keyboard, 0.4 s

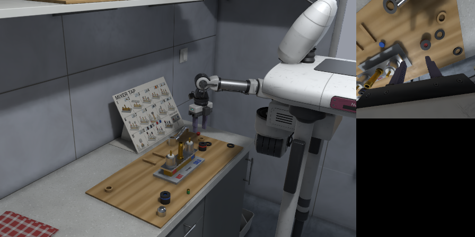R 118 659 1463, 0 100 -1, 73 1 68, 50. Base. Camera 801, 1 39 92, 100 -3 0

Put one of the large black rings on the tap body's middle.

> d40 f51 w70 e12
